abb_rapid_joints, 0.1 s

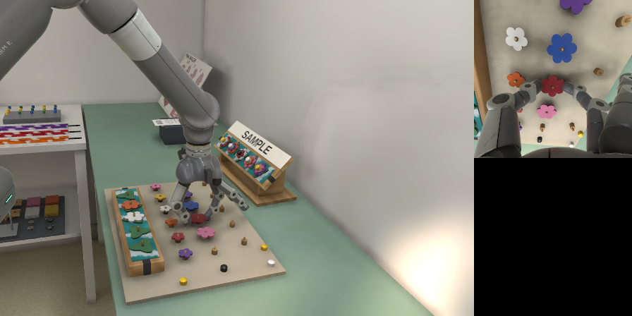R joints -23 36 1 103 -12 45 -11, 570 217 35, 3 1 -100, 92 39 3, 36, tips 0 -32 176, 30 121 160, 0 28 178, -30 122 159. Torso joints 707. Base. Camera 512 -727 585, 14 92 -38, 99 -13 7
MoveAbsJ [-22.6,35.8,0.6,103.5,-12.2,45.1,-11.2], vmax, fine, tool0;
g_MoveTo 36.2;
Set_thumb [0.0,-31.7,175.6];
Set_index [30.3,120.9,160.2];
Set_middle [0.0,27.9,177.7];
Set_ring [-30.3,121.7,159.1];
Set_torso [707.1];
Set_base [0.0,0.0,0.0];

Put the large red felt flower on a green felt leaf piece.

MoveAbsJ [-22.7,34.2,0.5,103.6,-12.6,46.8,-11.3], vmax, fine, tool0;
g_MoveTo 20.6;
Set_thumb [0.0,-24.3,173.8];
Set_index [30.3,113.1,166.0];
Set_middle [0.0,17.0,174.3];
Set_ring [-30.3,113.8,165.1];
